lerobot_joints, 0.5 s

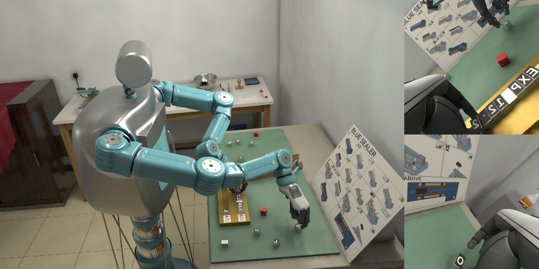R joints 78 5 -85 47 39 -91 107, 625 -159 57, 0 0 -100, 47 -88 0, 22, tips 15 21 124, 15 73 125, 7 43 74. L joints 80 14 -106 113 34 -95 114, 409 21 46, 1 2 -100, -99 -15 -2, 8, tips 15 -29 124, 16 -60 125, 7 -45 63. Torso joints 355. Base. Camera 498 -1062 912, -17 86 -48, 99 14 -10
{"right_j1.pos": 77.5, "right_j2.pos": 4.8, "right_j3.pos": -84.6, "right_j4.pos": 46.8, "right_j5.pos": 38.7, "right_j6.pos": -91.3, "right_j7.pos": 107.3, "right_grip.pos": 23, "right_thumb_x.pos": 15.1, "right_thumb_y.pos": 20.9, "right_thumb_z.pos": 124.2, "right_index_x.pos": 15.0, "right_index_y.pos": 72.7, "right_index_z.pos": 125.3, "right_middle_x.pos": 6.7, "right_middle_y.pos": 43.2, "right_middle_z.pos": 73.7, "left_j1.pos": 79.8, "left_j2.pos": 13.7, "left_j3.pos": -106.3, "left_j4.pos": 113.0, "left_j5.pos": 33.6, "left_j6.pos": -94.8, "left_j7.pos": 114.1, "left_grip.pos": 9, "left_thumb_x.pos": 15.1, "left_thumb_y.pos": -29.3, "left_thumb_z.pos": 123.8, "left_index_x.pos": 15.6, "left_index_y.pos": -60.4, "left_index_z.pos": 124.8, "left_middle_x.pos": 6.6, "left_middle_y.pos": -44.9, "left_middle_z.pos": 62.7, "t1.pos": 354.5, "forward.pos": 0.0, "left.pos": 0.0, "turn_left.pos": 0.0}

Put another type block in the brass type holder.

{"right_j1.pos": 77.5, "right_j2.pos": 4.8, "right_j3.pos": -84.6, "right_j4.pos": 46.7, "right_j5.pos": 38.7, "right_j6.pos": -91.2, "right_j7.pos": 107.2, "right_grip.pos": 23, "right_thumb_x.pos": 15.5, "right_thumb_y.pos": 21.3, "right_thumb_z.pos": 124.5, "right_index_x.pos": 14.9, "right_index_y.pos": 72.6, "right_index_z.pos": 125.3, "right_middle_x.pos": 6.6, "right_middle_y.pos": 44.0, "right_middle_z.pos": 73.3, "left_j1.pos": 78.6, "left_j2.pos": 13.1, "left_j3.pos": -105.1, "left_j4.pos": 112.1, "left_j5.pos": 32.9, "left_j6.pos": -95.5, "left_j7.pos": 113.1, "left_grip.pos": 0, "left_thumb_x.pos": 16.7, "left_thumb_y.pos": -47.8, "left_thumb_z.pos": 118.1, "left_index_x.pos": 18.4, "left_index_y.pos": -42.7, "left_index_z.pos": 118.1, "left_middle_x.pos": 6.5, "left_middle_y.pos": -45.0, "left_middle_z.pos": 62.6, "t1.pos": 354.8, "forward.pos": -0.1, "left.pos": 0.2, "turn_left.pos": 0.0}
